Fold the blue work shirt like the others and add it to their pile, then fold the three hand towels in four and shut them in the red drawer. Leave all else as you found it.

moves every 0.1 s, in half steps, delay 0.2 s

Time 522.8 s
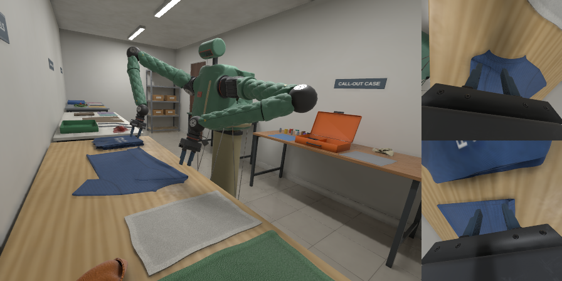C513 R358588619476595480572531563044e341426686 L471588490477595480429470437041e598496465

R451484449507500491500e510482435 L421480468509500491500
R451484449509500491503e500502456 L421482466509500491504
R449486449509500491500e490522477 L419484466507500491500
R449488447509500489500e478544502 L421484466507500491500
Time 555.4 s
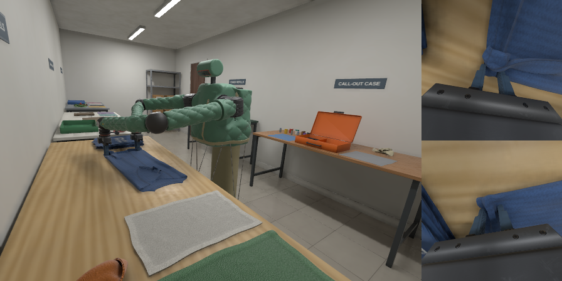C513 R368610610499600500566500425027e339532730 L327610576499600501566501425027e435538510

R507502495500500500494 L509508493498500498494
R507504495 L511506493
R507504495500500500492 L511506493500502500491
R509502495500500500492 L509508493500502500491
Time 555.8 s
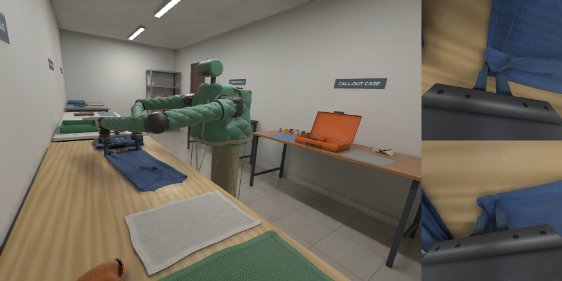C513 R368610609499600500566501425017e338532729 L328610575500600500567500425018e435537510

R509504495500500500495 L509508493498500500494
R506504497500500500495 L509506495498500498495e493502509
hold
hold
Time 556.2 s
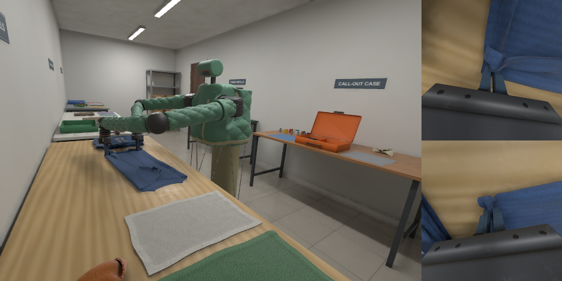C513 R369610608499600500566501425008e338533727 L329610573499600500566500425006e436538508

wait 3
R504494498 L506498497500500500500
R507482495 L509484495
R509460491502500502500 L513462491502500502500
R511440489504500502500 L515440489
